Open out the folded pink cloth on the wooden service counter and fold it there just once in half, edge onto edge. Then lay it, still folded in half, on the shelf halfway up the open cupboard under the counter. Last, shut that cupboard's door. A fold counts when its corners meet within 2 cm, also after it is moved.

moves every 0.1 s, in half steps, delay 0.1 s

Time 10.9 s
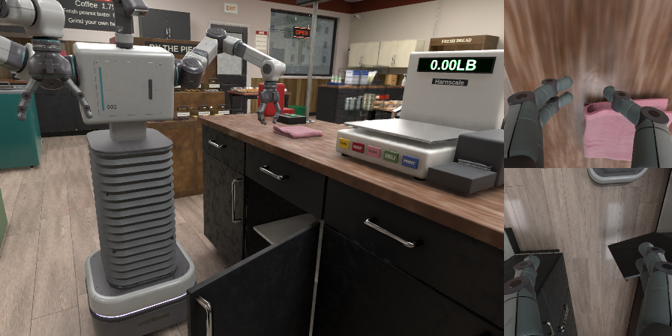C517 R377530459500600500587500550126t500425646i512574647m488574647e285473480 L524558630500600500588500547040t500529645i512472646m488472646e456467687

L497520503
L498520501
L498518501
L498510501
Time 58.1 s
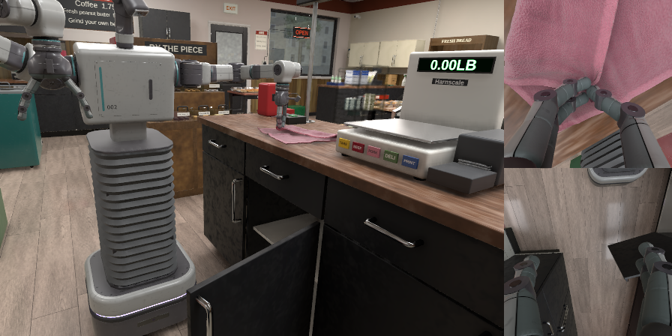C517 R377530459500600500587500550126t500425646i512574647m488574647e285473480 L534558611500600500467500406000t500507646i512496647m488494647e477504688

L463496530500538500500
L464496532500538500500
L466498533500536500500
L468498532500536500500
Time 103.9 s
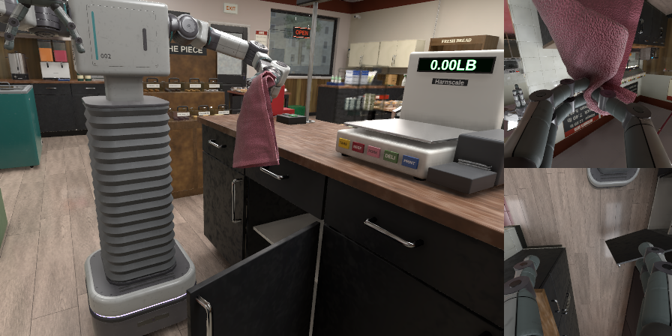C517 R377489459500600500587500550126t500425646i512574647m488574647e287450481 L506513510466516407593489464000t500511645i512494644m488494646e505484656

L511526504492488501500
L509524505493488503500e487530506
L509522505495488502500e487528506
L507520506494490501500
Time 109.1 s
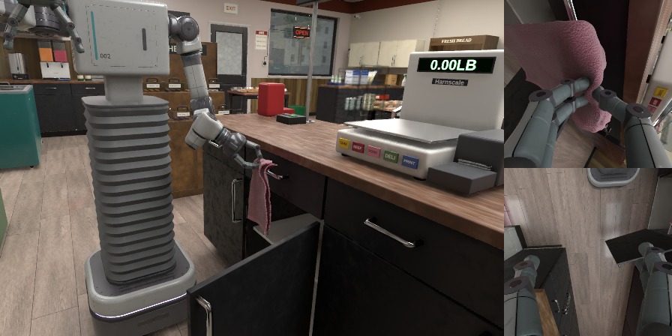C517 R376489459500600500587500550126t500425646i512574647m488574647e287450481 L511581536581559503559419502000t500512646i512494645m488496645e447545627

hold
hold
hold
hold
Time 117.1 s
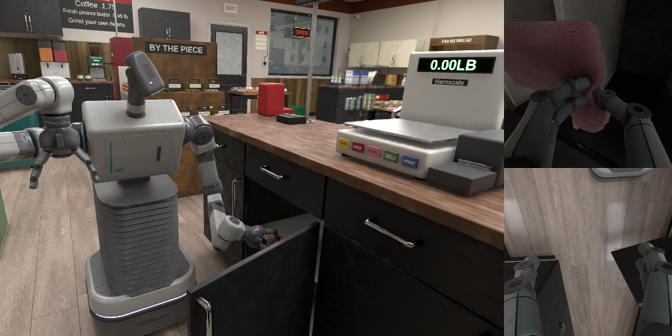C517 R376575459500600500587500550126t500425646i512574647m488574647e293558454 L533672549582546533543411517000t500512646i512495645m488496645e459643620

L501498502
L509496500
L529494499e505504484
L555488498e505506475
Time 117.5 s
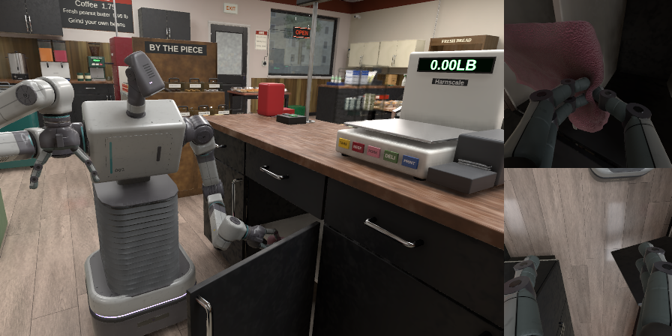C517 R376575459500600500587500550126t500425646i512574647m488574647e293558454 L536672549582546533542411517000t500512646i512495645m488496645e459643619

L577484501e506508468
L600478507e510510459
L616474515e512512453
L628472526499498503500e515510447
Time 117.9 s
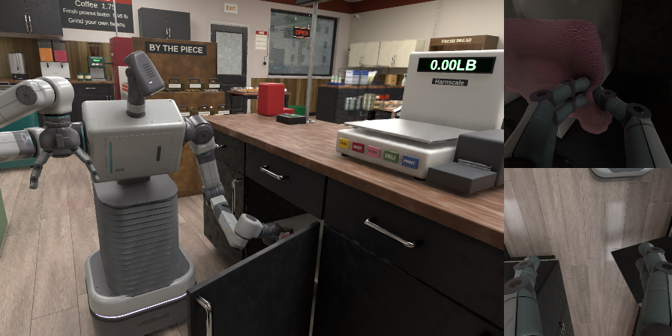C517 R376575459500600500587500550126t500425646i512574647m488574647e292558454 L556668550582546534543411517000t500512646i512495645m488496645e461645612

L637470539e519508441
R499496503 L639472554e520506438
L632480569498500501500e518504439
L623490581e520502438
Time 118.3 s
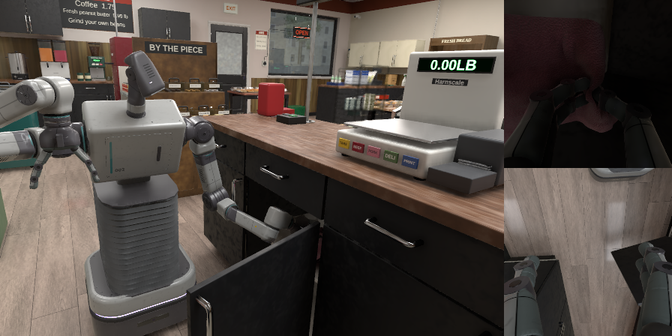C517 R376575459500600500587500550126t500425646i512574647m488574647e292558454 L584663560581548534544412518000t500512646i512495645m488496645e464646600

L603502586498500501500e518498443
L584514589e517496446
L572522587500500500500e516496449
L550532575e514496457
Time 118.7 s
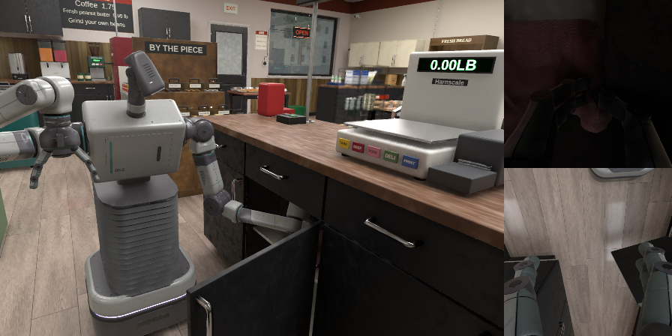C517 R376575459500600500587500550126t500425646i512574647m488574647e292557455 L604666578580549534545413519000t500512646i512495645m488496645e468645589

L533534564500502500500e510496463
L522532552498502501500e507494469
L512526537e506496477
L506518524500500500500e505498484
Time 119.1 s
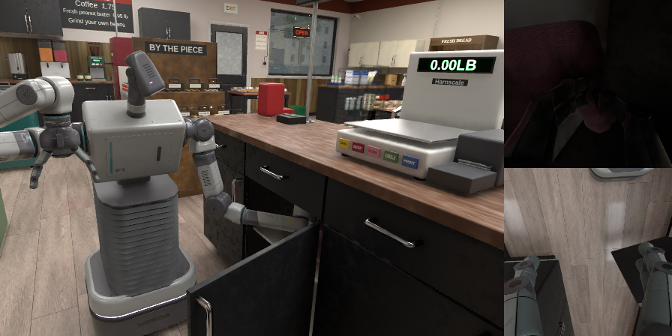C517 R376575459500600500587500550126t500425646i512574647m488574647e292557455 L609673589580550532546413519000t500512646i512495645m488496645e469645583

L501508511e504498491
hold
hold
hold
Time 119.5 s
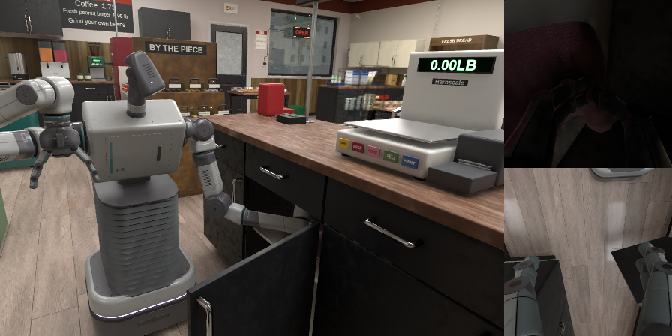C517 R376575459500600500587500550126t500425646i512574647m488574647e292557455 L609675590580550533546413519000t500512646i512495645m488496645e469644582

hold
hold
hold
L499494503
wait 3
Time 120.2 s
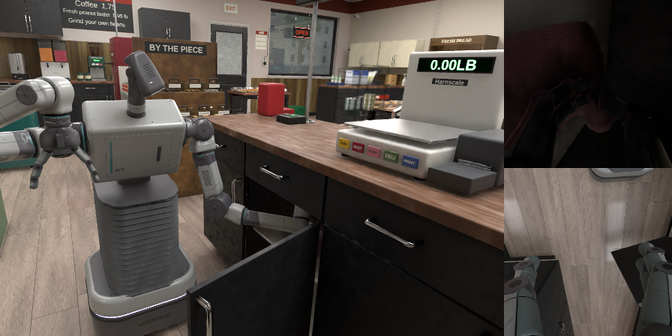C517 R376575459500600500587500550126t500425646i512574647m488574647e292557455 L610674590580550533546413519000t500512646i512495645m488496645e469645582

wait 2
L500502500497500504500
L501508502497500508500
L504510503496500509500
L504510503496500509500
hold
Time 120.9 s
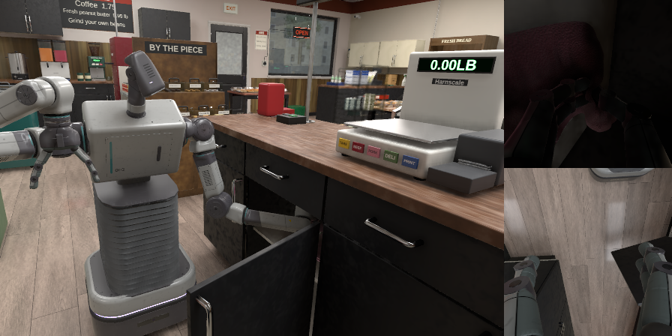C517 R376575459500600500587500550126t500425646i512574647m488574647e292557455 L610677590578555531550416521000t500512646i512494645m488495645e471644582

hold
L499498503
hold
Lm500523488
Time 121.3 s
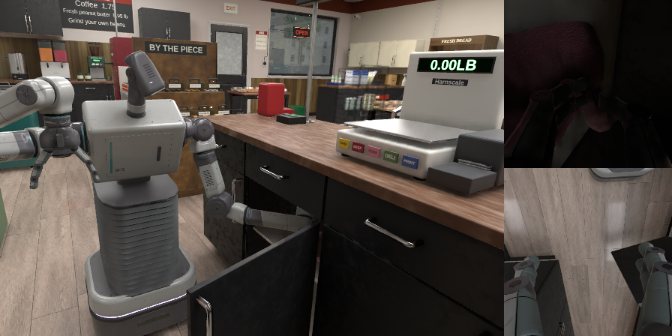C517 R376575459500600500587500550126t500425646i512574647m488574647e292557455 L610678590577556531552417521000t500512646i512494645m488495645e471644582

Lt500477486i500513492m500513492
Lt500498496i500495499m500494499
Lt500513499i500482501m500481501
Lt500516500i500480502m500479502
Lt500516502i500481502m500481502
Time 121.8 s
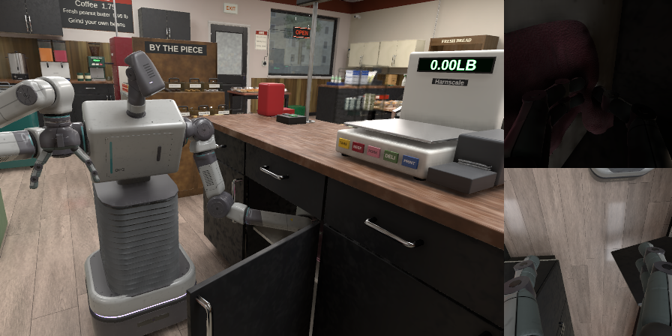C517 R376575459500600500587500550126t500425646i512574647m488574647e292557455 L610678590577556531552417521023t500521644i512481646m488481646e471644582

Lt500506501i500493501m500492501
Li500499500m500499500
Lt500498500
Lm500502500
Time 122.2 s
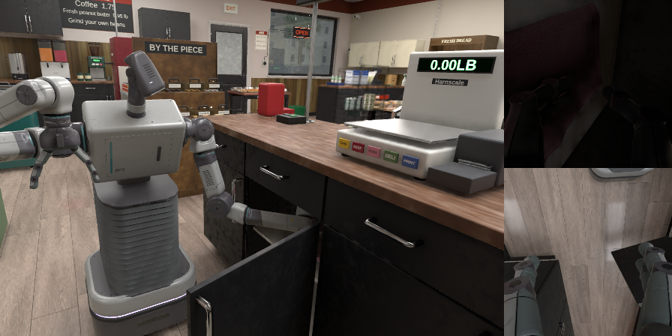C517 R376575459500600500587500550126t500425646i512574647m488574647e292557455 L610678590577556531552417521037t500527646i512474647m488473647e471644582

Lt500499500
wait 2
Le505500509
Le509502534
Le512502554
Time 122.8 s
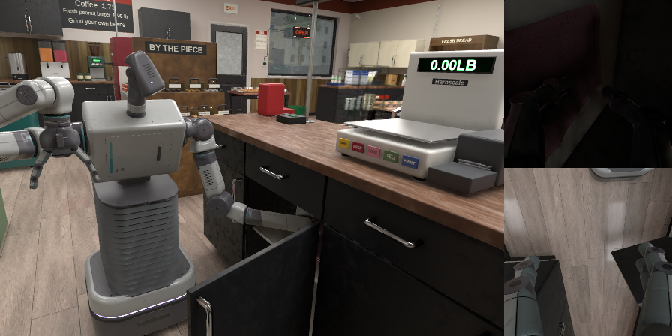C517 R376575459500600500587500550126t500425646i512574647m488574647e292557454 L610678590577556531552417521035t500527646i512474646m488474647e472644585

Le514498562
L495494498e513496561
L483486493501500497500e499500546
L472482485502500495500e482504523
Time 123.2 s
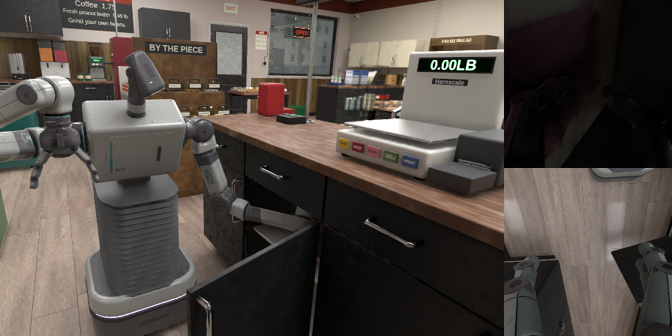C517 R377575459500600500587500550126t500425646i512574647m488574647e292558454 L609677590577555531551417521035t500527646i512474646m488474647e472644597

L465480480503500492500e471508504
L459478478503500492500
L450482474503500494500
L445482468503500494500
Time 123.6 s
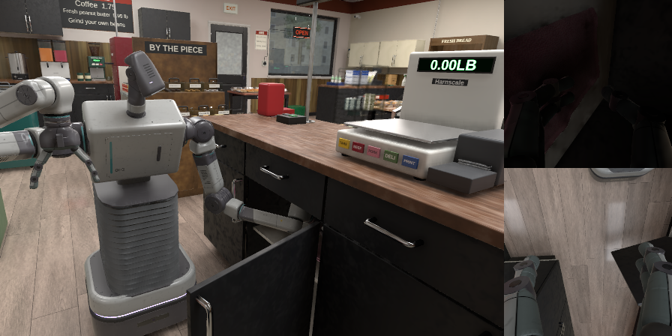C517 R376575459500600500587500550126t500425646i512574647m488574647e292558454 L601673585580551532547414519035t500527646i512474646m488474647e465646598

L432486461502500495500
L423488456502500495500
L417490453e435508487
L424490458503500496500e441504486
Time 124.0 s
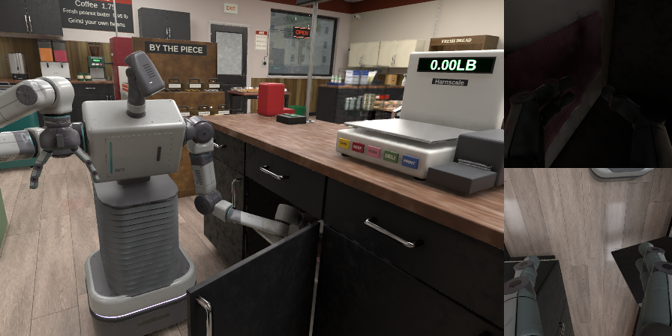C517 R376575459500600500587500550126t500425646i512574647m488574647e292558454 L585671576582548533544412518035t500527646i512474646m488474647e452648597

L437490465
L459492476501500497500
L478496489
hold
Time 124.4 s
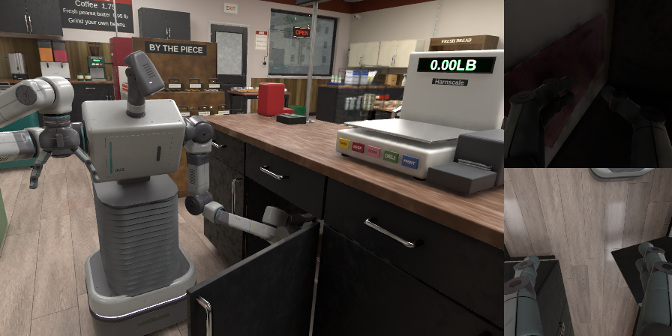C517 R376575459500600500587500550126t500425646i512574647m488574647e292557454 L576670571582546533543411517035t500527646i512474646m488474647e445648596

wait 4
L501498502
hold
hold
L482496491t500499500i500501500m500501500
L461496482500502500500t500495500i500505500m500505500
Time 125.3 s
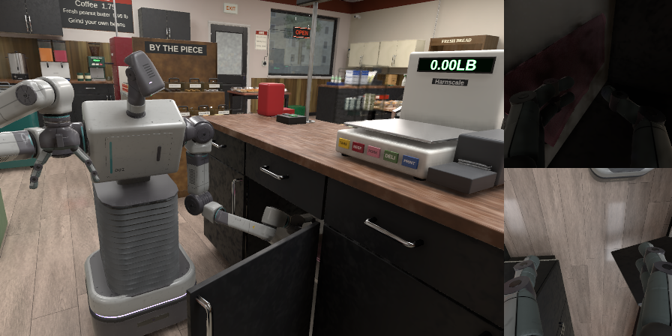C517 R376575459500600500587500550126t500425646i512574647m488574647e292557454 L576670570582546533543411517035t500527646i512474646m488474647e444648596

L437494470500506500500e464496517
L419494461500508500500t500495500i500505500m500505500e457494531
L406492454500508500500t500496500i500505500m500504500e461492543
L405494450498508501500t500493498i500505499m500506499e466492538
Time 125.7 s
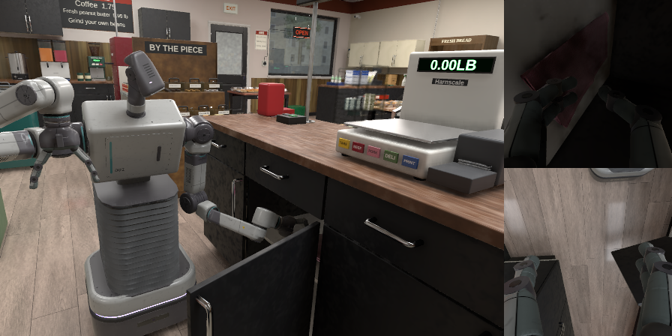C517 R376575459500600500587500550126t500425646i512574647m488574647e292557454 L562669563584546530543411515024t500521645i512479646m488480647e435647602

L402492449498508501500t500499500i500501500m500502500e474490541
L403494451498508501500i500501500e477490534
L403492451500508500500t500502501e474490525
L405494452501508502500e485492523
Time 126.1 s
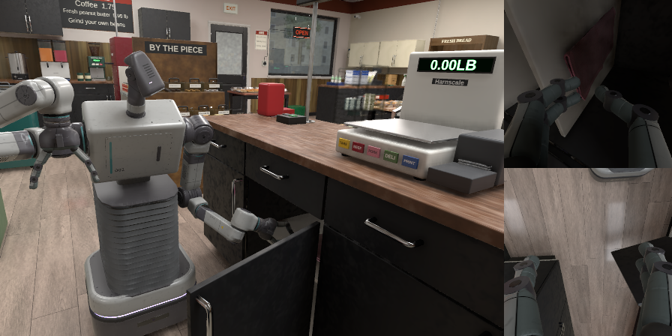C517 R376575459500600500587500550126t500425646i512574647m488574647e292558454 L541668552585546524544411513019t500519645i512482646m488483646e429644610

L408492453501508502500e487492518
L414492456500508500500e494494514
L435494466498506501500e508498512
L454498476e510502506
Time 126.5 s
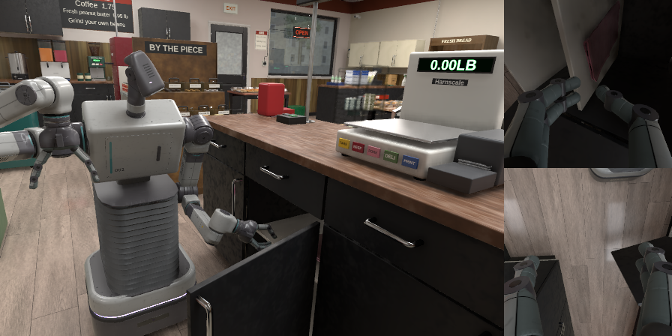C517 R376575459500600500587500550126t500425646i512574647m488574647e292557454 L522666542586547520545412510020t500519645i512482646m488483647e427643614

L478498489
hold
L501498502500502500500
L501498502
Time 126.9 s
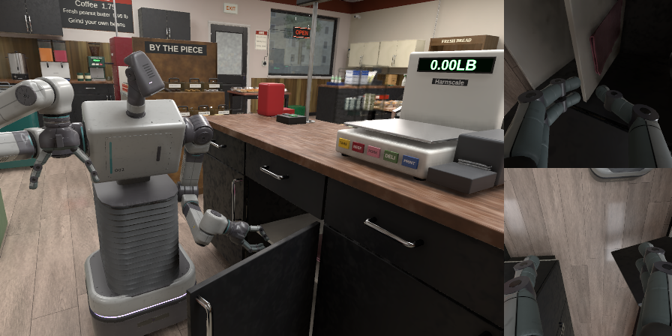C517 R376575459500600500587500550126t500425646i512574647m488574647e292558454 L518666540586547519546412510020t500519645i512482646m488483647e428643615

hold
L502494499t500497500i500502500m500503500
L499482489501504502500t500495500i500504500m500505500
L499462476500510504500t500495500i500504500
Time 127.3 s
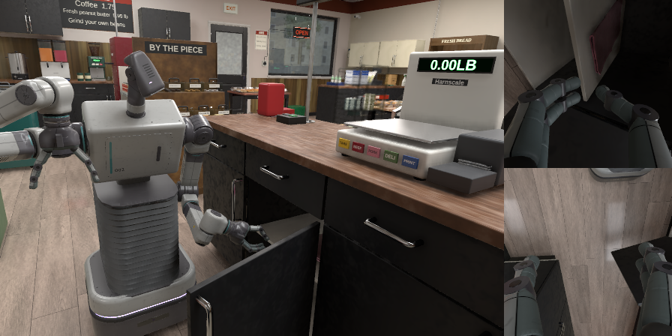C517 R376575459500600500587500550126t500425646i512574647m488574647e292558454 L518666540586547518546412509017t500518646i512483646m488484647e428643614

L497438459499518507500t500495500i500504500m500505500
L497418447500526509500t500495500i500504500m500505500
L497404438500528509500t500495500i500504500m500505500
L496404437502528508500t500495500i500504500m500505500
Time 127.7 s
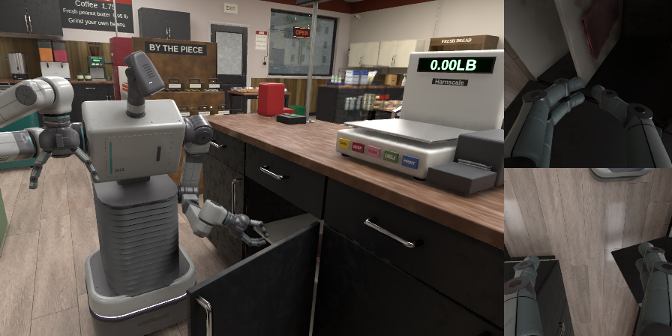C517 R376575459500600500587500550126t500425646i512574647m488574647e292558454 L518652530586552506552414502005t500511646i512488646m488490647e430645609

L497402434502530508500t500495500i500504500m500505500e543516439
L497402434500530509500t500496500i500504500m500504500e549516430
L498402436500530509500i500505500
L498406436501528511500t500497499i500502500m500503499
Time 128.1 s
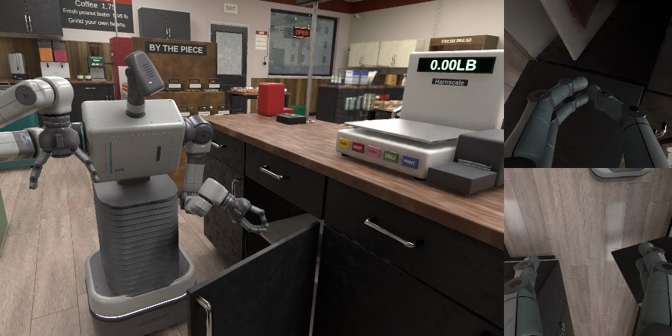C517 R376575459500600500587500550126t500425646i512574647m488574647e292558454 L517633516582557489556418490000t500506646i512493646m488495647e438648595

L502406429501530511500t500487493i500509496m500511495
L505412423501530511500t500478487i500516492m500518491
L511424418503528510500t500475483i500519489m500521488e561478387
L518436409503526510500t500482489i500513493m500515492
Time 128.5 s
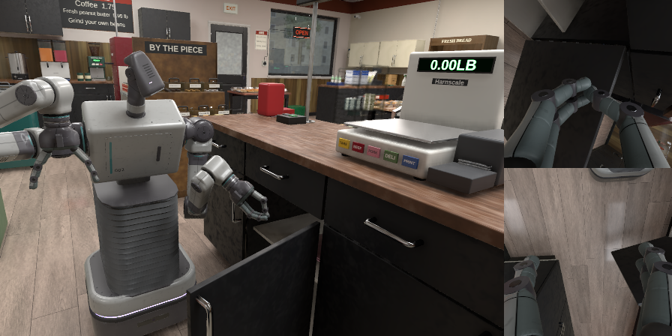C517 R376575459500600500587500550126t500425646i512574647m488574647e292557454 L517615500573563473559422477000t500501643i512497645m488498646e448645571

L526450403504524512500t500490495i500507497m500509496
L533462398505522513500t500496498i500503499m500505498
L539476397506520511500t500502501i500498501m500499500
L542486395506518511500t500503500i500497500m500499500e538448422
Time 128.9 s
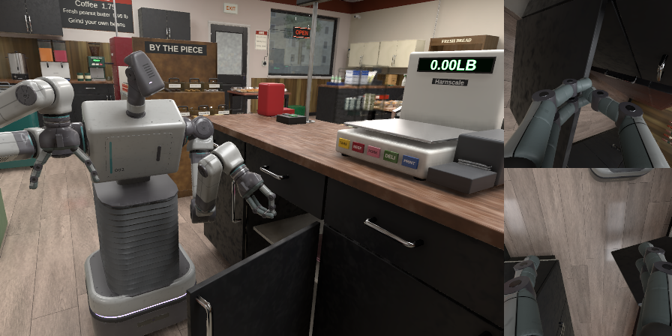C517 R376575459500600500587500550126t500425646i512574647m488574647e292557454 L523606479562570465560428464000t500502644i512496646m488497646e459636550

L544494394506518511500i500498500e537444427
L542498395506516511500t500500499e538442433
L545504396506516511500e541438440
L545514400506516512500e540438448
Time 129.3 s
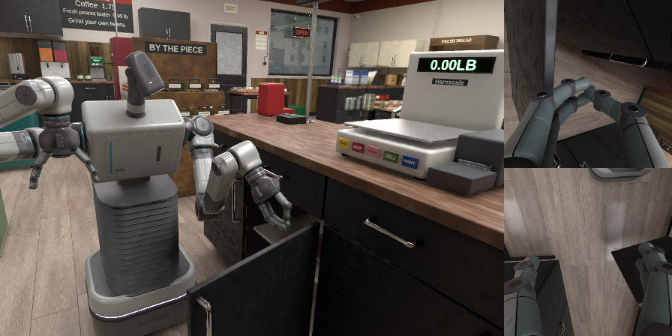C517 R376575459500600500587500550126t500425646i512574647m488574647e292557455 L531605456552576462560435453000t500504643i512494646m488496646e467624536

L534540422506514512500i500501500e528456467
L523568450507510510500e516480487
L514588475507506510500e506502503
L507588492506502508500e501512511
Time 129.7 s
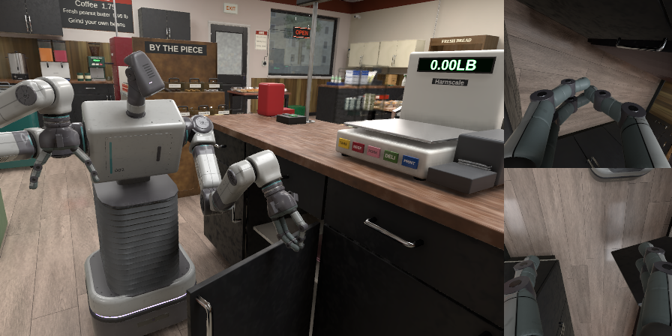C517 R376575459500600500587500550126t500425646i512574647m488574647e292557455 L537615441542583462561444444000t500504643i512495646m488497646e471618532

L501574502505500506500e497514513
L500554504503500505500t500501500e498510510
L500528504e500504504
hold
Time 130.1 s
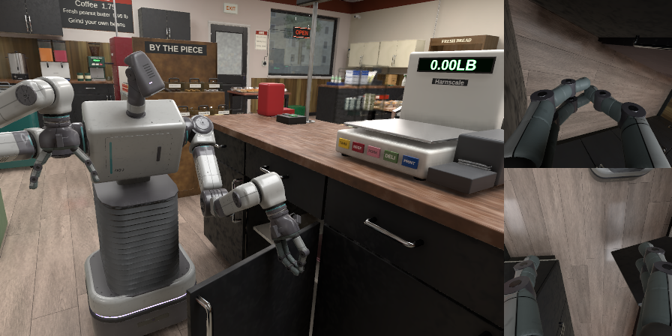C517 R376575459500600500587500550126t500425646i512574647m488574647e292557455 L538629440538586465563448442000t500504643i512495646m488497646e470621534

Li500501500
L501498502
L497498504t500499500
L487498514
L473498525e498520519
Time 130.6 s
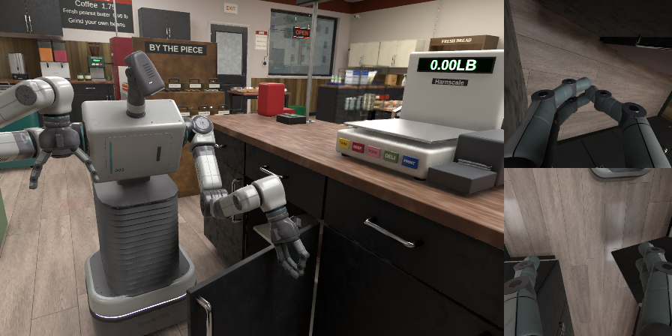C517 R376575459500600500587500550126t500425646i512574647m488574647e292557455 L537630441538586465563448442000t500504644i512495646m488497646e469621535

L460498536e500530531
L452500543503500501500
L449500545
L445500546
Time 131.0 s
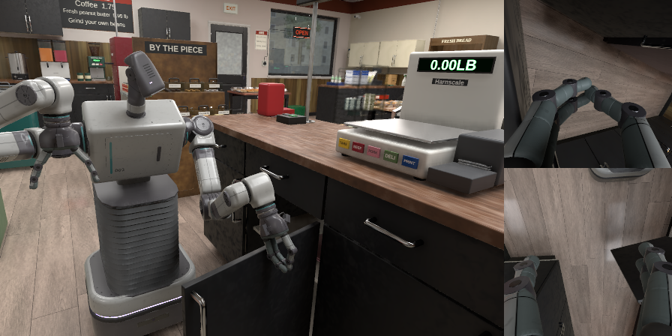C517 R376575459500600500587500550126t500425646i512574647m488574647e292557455 L527630449537586466563449441000t500504644i512496646m488497646e466628541

L448498547
L448500547
L447502545501500502500e462524526
L449500545
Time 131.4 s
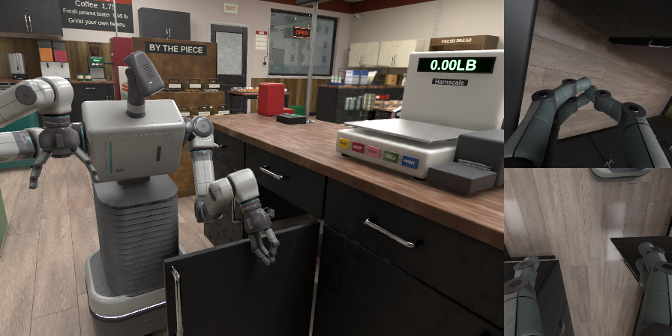C517 R376575459500600500587500550126t500425646i512574647m488574647e292557455 L516631458537586466563450441000t500504644i512495646m488497646e459635548

L457498538
L466500531
L483498515
L495498507
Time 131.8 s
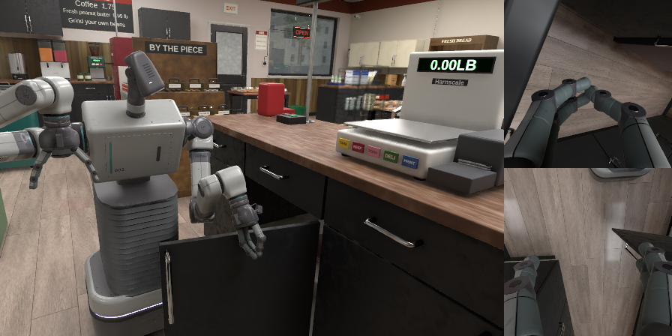C517 R376575459500600500587500550126t500425646i512574647m488574647e292557454 L509631464537586466563450441000t500504644i512495646m488497646e455638553

Lt500500499
L501498502t500500499m500499500
Lt500501500
L501498502t500500501
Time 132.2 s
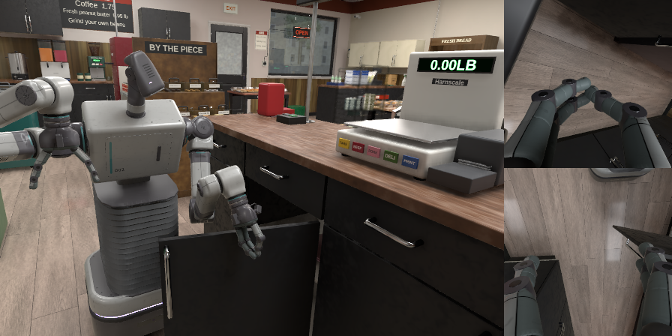C517 R376575459500600500587500550126t500425646i512574647m488574647e292557454 L509631464537587466563450441000t500505643i512495646m488497646e455638552

R500492504 L501500502
R500486504e501490502 Lt500499500e497490504
R500478504e500482504 L501500502e494480510
R500472504e499476507 Le493470517
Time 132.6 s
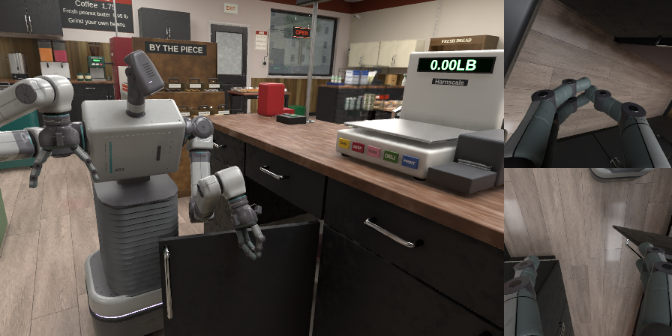C517 R376573459500600500587500550126t500425646i512574647m488574647e292555455 L509631464537587466563450441000t500504644i512495646m488496646e454636553

R500470504499500498500e500474509 Le495466521
R501466502e501470511 Le496460522
R501462502e501466511 L499502503e494456523
R499458503498500501500e502460513 Lm500501500e493450526
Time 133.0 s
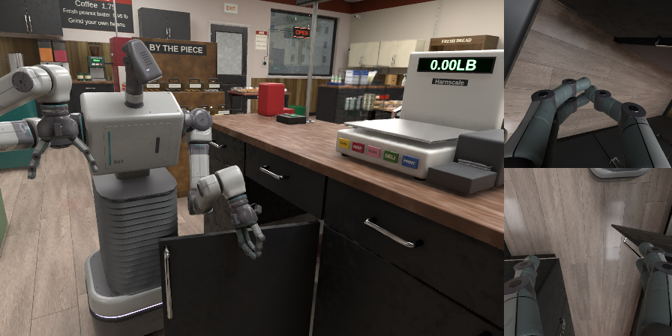C517 R376566460501600500587499550126t500425646i512574647m488574647e292548457 L509631464537587466563450441000t500504644i512495646m488496646e452628559

R499458503e502458513 Le495446525
R501456502e503456514 Le496442524
R501454502e503456514 Le495440522
R502452504e502454514 Le496438520
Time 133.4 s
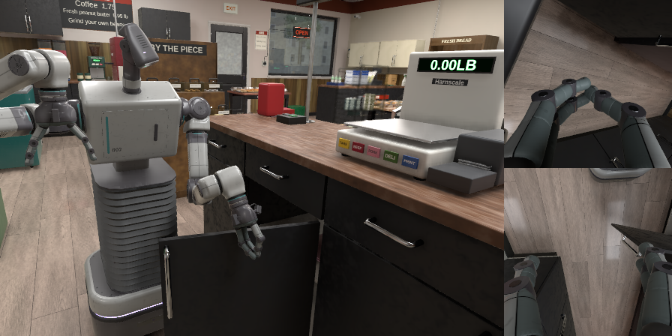C517 R376557460500600499587500550126t500425646i512574647m488574647e291539461 L509631464537587466564450441000t500504644i512495646m488496646e451617564

R501454502e502456514 Le498440519
R503458501e502458514 Le499442516
R503458501e502458514 Le500440513
R501460502500500500500e502458514 Le500440509
